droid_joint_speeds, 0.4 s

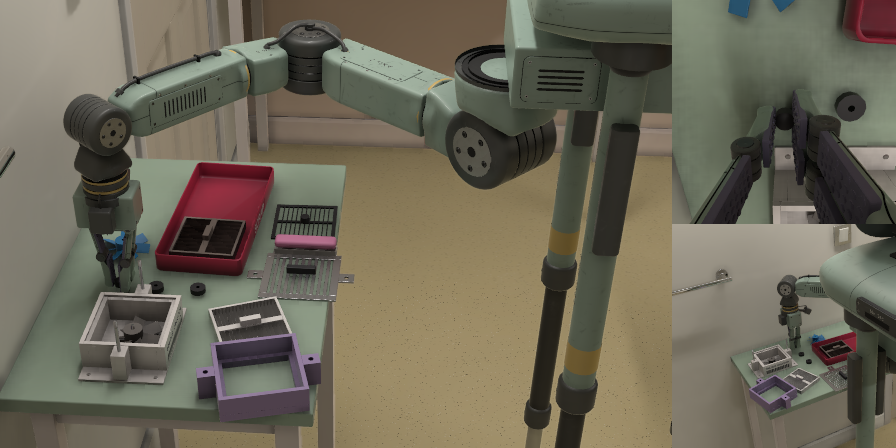R joints 45 91 -89 95 91 -91 -40, 763 24 766, 0 0 -100, -100 -1 0, 12. Torso joints 582. Base. Camera 328 1284 1690, 8 -84 -54, -100 -9 0

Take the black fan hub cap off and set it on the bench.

[0.00, -0.03, -0.02, 0.00, -0.04, 0.02, 0.00, 1.00, -0.004, 0.000, 0.000, 0.000]
